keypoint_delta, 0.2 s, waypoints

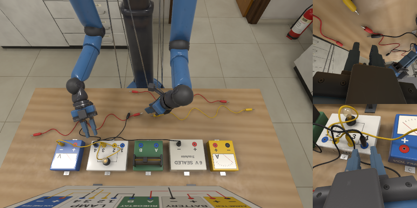R -291 707 236, 29 52 -80, -94 -1 -34, 23. L -26 668 346, -54 82 20, -57 -19 -80, 23. Base. Camera 1577, 0 88 48, 100 0 0

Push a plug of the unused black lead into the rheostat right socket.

R492457528485539524486533522 L451490489512509514529514496 B500500500
